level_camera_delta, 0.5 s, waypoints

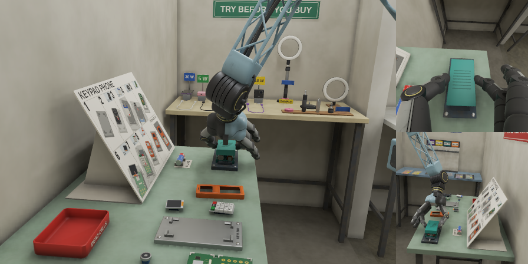R 96 328 1023, 8 71 70, 99 1 -12, 51, tips 0 -38 175, 30 95 177, 0 36 178, -30 95 177. Camera 387, 1 27 96, 100 -2 0

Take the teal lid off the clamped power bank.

R507478438500500500485t500533488i500500500m500449477r500500500
